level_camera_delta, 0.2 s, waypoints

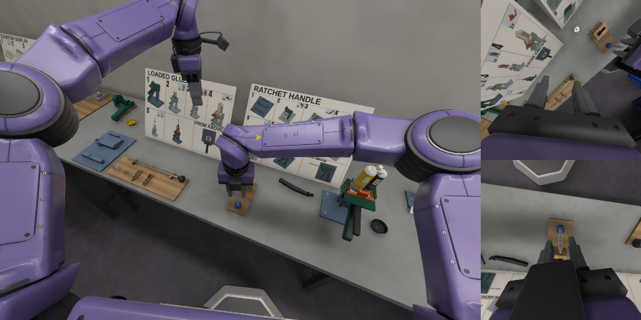R -10 501 297, 1 100 0, -100 1 8, 31. L -128 296 501, 0 100 0, 13 0 -99, 46. Base. Camera 607, 0 76 65, 100 0 0

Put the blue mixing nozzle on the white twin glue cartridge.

R502529500500500501497 L500500500 B500500500
